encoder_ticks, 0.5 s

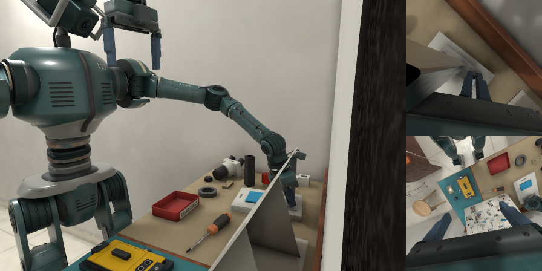R joints 123 12 -83 91 -56 102 -96, 351 13 482, 0 0 -100, 0 100 0, 110. L joints 77 44 -110 61 75 -53 70, 585 426 48, 24 24 -94, 67 -74 -2, 9. Torso joints 492. Base. Camera 829 -347 418, -61 77 -18, 79 62 -2
3453,2186,1103,3079,1407,3209,959,110,2929,2552,802,2739,2898,1442,2844,9,492,0,0,2048

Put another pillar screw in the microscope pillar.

3452,2185,1102,3078,1406,3210,958,110,2918,2545,804,2725,2898,1450,2841,0,492,0,0,2048
